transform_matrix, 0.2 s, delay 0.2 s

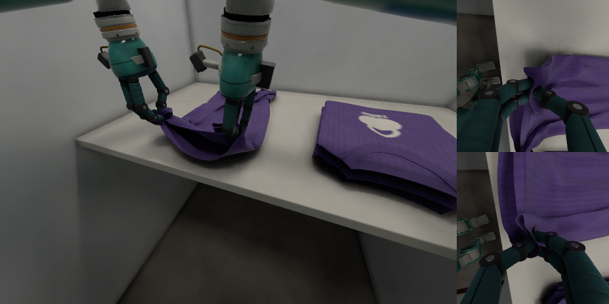R 464 48 89, 20 7 -98, 96 -21 18, 0, tips 0 -5 142, 12 6 144, -12 5 144. L 504 240 92, 8 -9 -99, 98 -19 10, 0, tips 0 8 143, 12 -9 145, -12 -9 145. Base. Head 10 38. Camera 193 15 246, 78 14 -62, 17 -99 0
right matrix: 0.189 0.962 0.195 0.464 0.976 -0.206 0.071 0.048 0.109 0.177 -0.978 0.089; gripper: 0.000; thumb: 0.000 -0.005 0.142; index: 0.012 0.006 0.144; middle: -0.012 0.005 0.144
left matrix: 0.199 0.976 0.084 0.504 0.977 -0.191 -0.091 0.240 -0.072 0.100 -0.992 0.092; gripper: 0.000; thumb: 0.000 0.008 0.143; index: 0.012 -0.009 0.145; middle: -0.012 -0.009 0.145
base: 0.000 0.000 0.000
head: 0.173 0.665

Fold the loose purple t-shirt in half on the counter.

right matrix: 0.183 0.950 0.255 0.482 0.977 -0.204 0.058 0.044 0.107 0.238 -0.965 0.119; gripper: 0.001; thumb: 0.000 0.018 0.127; index: 0.012 -0.013 0.134; middle: -0.012 -0.012 0.134
left matrix: 0.211 0.967 0.144 0.522 0.975 -0.197 -0.104 0.237 -0.072 0.162 -0.984 0.124; thumb: 0.000 -0.017 0.127; index: 0.012 0.012 0.134; middle: -0.012 0.012 0.134
